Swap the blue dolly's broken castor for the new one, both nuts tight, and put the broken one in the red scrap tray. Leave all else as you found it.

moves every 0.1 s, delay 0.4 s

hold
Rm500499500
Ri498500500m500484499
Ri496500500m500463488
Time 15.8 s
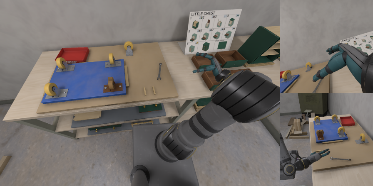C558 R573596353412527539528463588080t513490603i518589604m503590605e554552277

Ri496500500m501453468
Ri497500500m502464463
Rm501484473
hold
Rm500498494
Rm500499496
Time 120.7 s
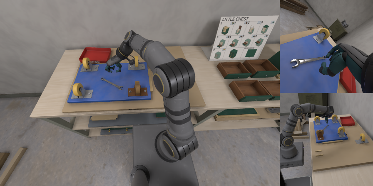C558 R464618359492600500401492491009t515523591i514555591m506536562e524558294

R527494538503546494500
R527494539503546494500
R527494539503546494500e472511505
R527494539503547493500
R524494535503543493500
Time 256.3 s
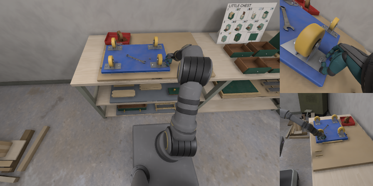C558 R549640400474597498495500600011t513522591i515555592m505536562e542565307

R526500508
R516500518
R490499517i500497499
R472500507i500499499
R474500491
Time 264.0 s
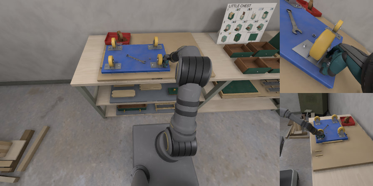C558 R544641397474597499495500600009t514524590i515555591m505536562e540563305

R501500505
hold
hold
hold
hold
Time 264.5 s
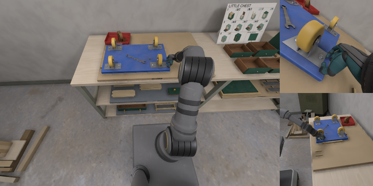C558 R551641398474596499495500600009t515524590i515555591m505536562e543564306

hold
R500494500t500498500i500502500
R500485500501500498500
R497470500503500493500
R492457499505500487500
R482449500506500482500
R472450503506499480500
R458463509504496482500
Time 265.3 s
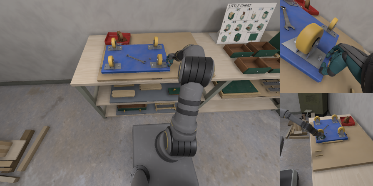C558 R551639398474597499495500600011t515522590i515556591m505536562e543564306

R447479514501494485500
R442497518498492489500
R444510520497493491500
R458526521498494494500
R472537520499496497500
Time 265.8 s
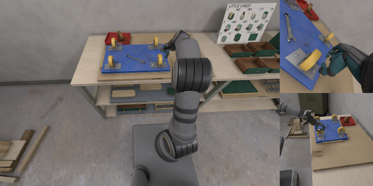C558 R541620400500600507491493599012t515522590i515557591m505536562e534557296

R486539517e489520521
R494532513
R497519507
hold
hold
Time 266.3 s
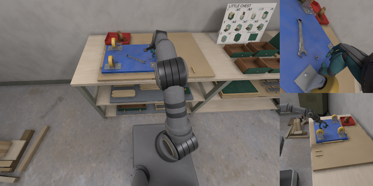C558 R523626408510599504482498598012t515522590i515557591m505536562e524564304

R501500500
hold
hold
hold
R501502502500497500500
R501505504500494500500
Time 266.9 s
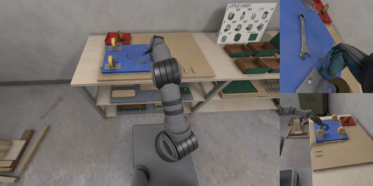C558 R521634411510599504482498598012t515522590i515557591m505536562e522568308

R501510507499490500500
R501513509499487500500
R501514508500489500500
R501514506500492500500
R500511503
R500508501
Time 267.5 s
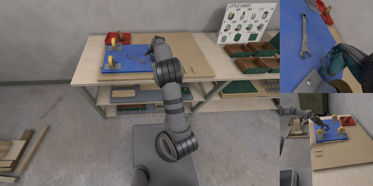C558 R521636412510599504476498597012t515522590i515557591m505536562e524569310

hold
hold
hold
hold
hold
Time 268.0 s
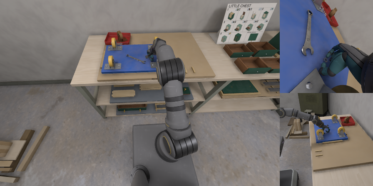C558 R521642414509599505465499594012t515522590i515557591m505536562e528572313

Rt500505500i500495500
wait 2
Ri500495500
Rt500501500
Rt500501500i501495500
Rt500498500i500499500
Rt500501499i500498499m500500499
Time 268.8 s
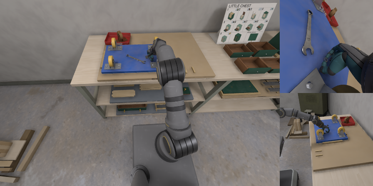C558 R521642414509599505465498594006t515526591i515553591m505536562e528572313

Rt500503498m500500497
Rt501505498i501497499
Rm500500497
Ri501496499m500500497
hold
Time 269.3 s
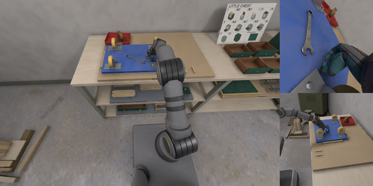C558 R521642414509599505465499594004t514526591i515549591m505536562e528572313

Rm500500497
hold
hold
R501498500m500501499
R501495499
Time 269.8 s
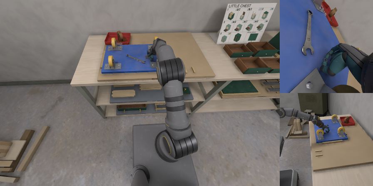C558 R521642414509599505465498594003t515527590i516549592m505537557e528572313

R500488494
R500483487
R503485476500501500500
R507490468500502501500
R509497464500503501500
R510501466
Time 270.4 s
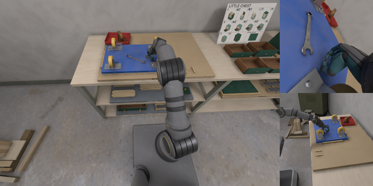C558 R521639413509599505465498594003t515527590i516549592m505537555e528572313

R508504475499502500500
R506504484
R504503493
hold
hold
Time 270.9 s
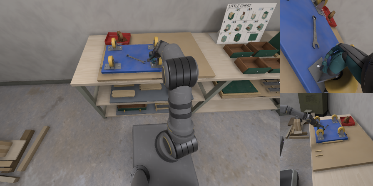C558 R524637401509599506468497595003t515527590i516549592m505537555e529562302

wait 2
R500501500
R500502500
R500504500
R501505500
R501504500
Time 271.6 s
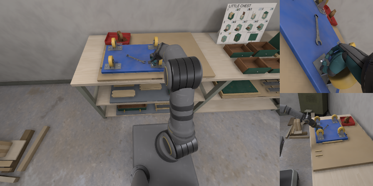C558 R525638397509599505469498595003t515527590i516549592m505537555e530560300

R501503500
R501503500500500499500
Rt500503499i500495497
hold
hold
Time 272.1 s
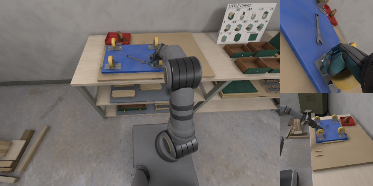C558 R525639397509599505469498595003t515527590i516549592m505537555e530560300

R501500499t501502500i501496498
Rt500501500i500499500
Rt500499500i500501500
Ri500501500
Rt500497500i500502500
Rt500497500i500502500
Ri500503500
Rt500499500
R500499500500501500500i500502500m500500502
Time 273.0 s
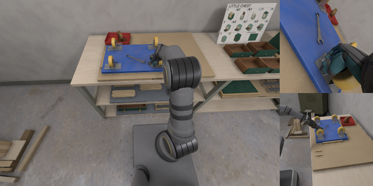C558 R525640397510599505469499595004t515527590i515551592m505537555e530560300

R500499500501503498500m500499504
R500500500501507495500m500500505
R500501500501512492500m500500505
R499501499501516489500m500500504
R496500499501517487500
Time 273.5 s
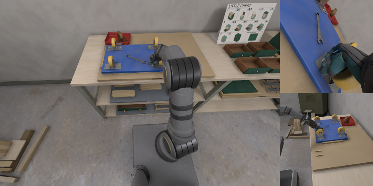C558 R525640397510599505469499595009t515524590i515554592m505537556e530560300

R493498498502515486500
R490497498502510488500
R489498497501505491500
R492499495
R498500492500501497500
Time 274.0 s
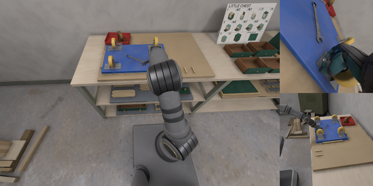C558 R525640397524597502488500599009t515524590i515555592m505537562e518562298

R515499494
R528499499
R527499511500500500500
R522499519i498500500
R506499517i497502502
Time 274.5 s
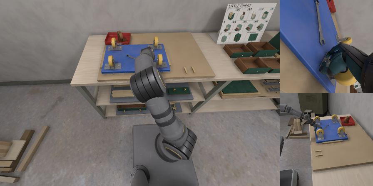C558 R522640395534594502495500600009t515524590i515555592m505537562e507566295

R477501508
R472500492
R485500482t501501500
R511500484
R529500493
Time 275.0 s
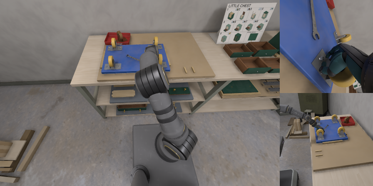C558 R527640399534594502495500600009t514524590i514555592m505537562e510567299

R527500509
R521500518i500498500e505508517
R491499516
R472500507
R474500491
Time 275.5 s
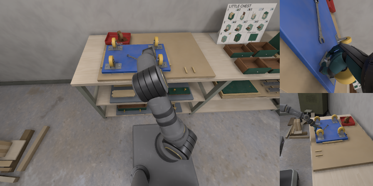C558 R527639395535594503494499600011t514524591i514559592m505537562e509565295

R486500482
R512500484t502502499
R528500493
R527500509
R518501517
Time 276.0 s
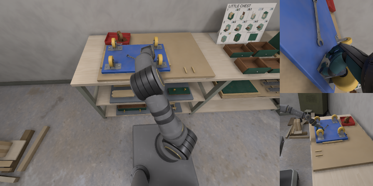C558 R522640398534594502495500600010t513523591i515555592m505537562e507568298

R490500517i500497499
R473500507
R475500492
R486499482
R511500483
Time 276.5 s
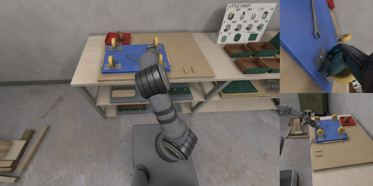C558 R529640398534594502495500600009t515524591i515556592m505537562e510566298

R528499492
R527500509
R520501518
R491500517
R472500507
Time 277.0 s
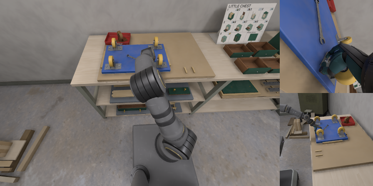C558 R524640395534594503494499600010t515524591i515556592m505537562e507566295

R474500491
R486499482
R512500483
R528499493
R527500509
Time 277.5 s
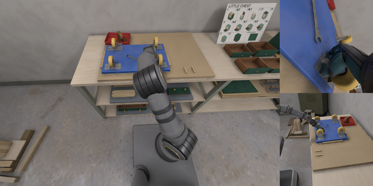C558 R524640399534594502495500600012t513521592i515555591m505537562e509568299

R521501518
R507500517
hold
hold
hold
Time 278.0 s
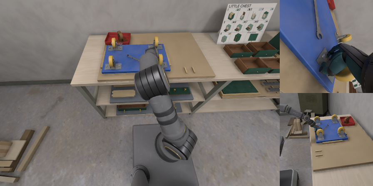C558 R529640396534594502495500600010t515524591i515556592m505537562e510565296

R485500500
R472500497
R472500488
R485500481
R511500484
R529499493
